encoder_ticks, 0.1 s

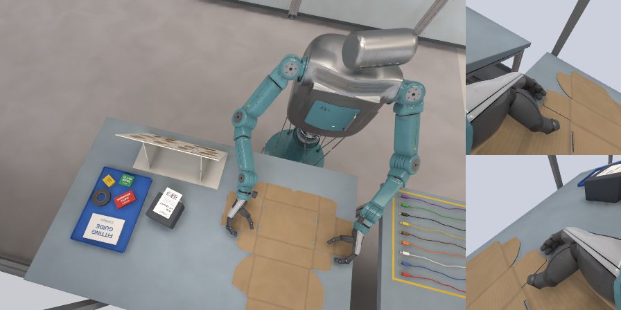R joints 45 31 -38 72 12 -36 121, 712 -268 886, 67 59 -46, 57 -80 -20, 59, tips 15 10 125, 21 84 125, 5 84 125. L joints 52 25 -49 69 29 -29 102, 700 124 886, 41 -79 -46, -82 -54 20, 60, tips 15 -9 125, 21 -84 125, 5 -84 125. Torso joints 300. Base. Camera 880 -308 2056, -39 -7 -92, -25 97 3
2564,2401,1610,2871,2182,1637,3420,59,15,10,125,21,84,125,5,84,125,2636,2327,1485,2835,2377,1713,3212,60,15,-9,125,21,-84,125,5,-84,125,300,0,0,2048

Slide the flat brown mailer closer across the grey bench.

2558,2405,1612,2886,2182,1628,3423,60,15,9,125,21,84,125,3,84,125,2631,2333,1488,2849,2375,1704,3217,60,15,-9,125,21,-84,125,3,-84,125,300,-10,1,2049
